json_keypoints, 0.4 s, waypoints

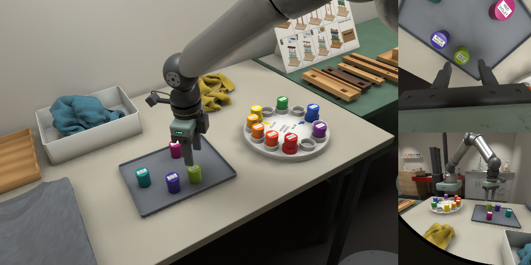R 479 -396 854, -1 0 -100, -73 -68 0, 50. Base. Camera 715 156 1361, -34 -73 -60, -87 48 -9
{"arm": {"points": [479.7, -396.8, 974.5, 504.3, -372.4, 854.3, 453.0, -420.5, 854.6]}, "base": [0.0, 0.0, 0.000]}

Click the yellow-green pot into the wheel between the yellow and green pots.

{"arm": {"points": [486.3, -394.8, 959.7, 509.8, -369.0, 839.7, 461.5, -420.1, 839.8]}, "base": [-0.1, 0.0, 0.000]}
